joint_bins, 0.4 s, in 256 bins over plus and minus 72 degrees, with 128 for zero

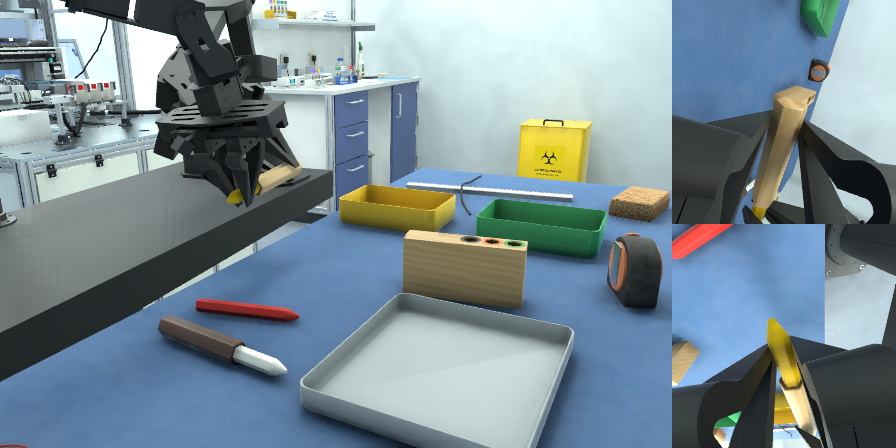R joints 49 19 86 7 60 -42, 368 -79 956, 9 27 -96, -100 4 -8, 12. L joints 74 28 89 -71 63 14, 369 23 966, 88 -3 -47, 47 -7 88, 22. Camera 731 -636 1123, -39 87 -30, 92 40 -2

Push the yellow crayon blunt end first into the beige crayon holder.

128 128 128 128 128 128 6 128 128 128 128 128 128 161
